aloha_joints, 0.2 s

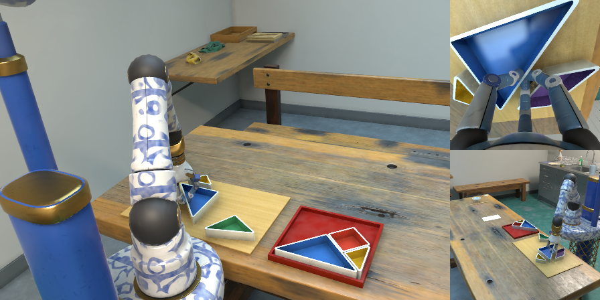R joints -31 34 1 111 -6 34 -98, 434 224 40, 3 -3 -100, -71 70 -4, 0, tips 0 -11 146, 5 4 146, -5 4 146. Torso joints 479. Base. Camera -468 -534 790, 75 48 -44, 50 -86 -9
[-0.549, 0.598, 0.019, 1.940, -0.096, 0.594, -1.715, 0.00, 0.000, -0.011, 0.146, 0.005, 0.004, 0.146, -0.005, 0.004, 0.146, 0.479, 0.000, 0.000, 0.000]

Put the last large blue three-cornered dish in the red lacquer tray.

[-0.549, 0.597, 0.019, 1.940, -0.096, 0.595, -1.716, 0.30, 0.000, 0.022, 0.123, -0.029, -0.017, 0.109, 0.029, -0.016, 0.109, 0.479, 0.000, 0.000, 0.000]
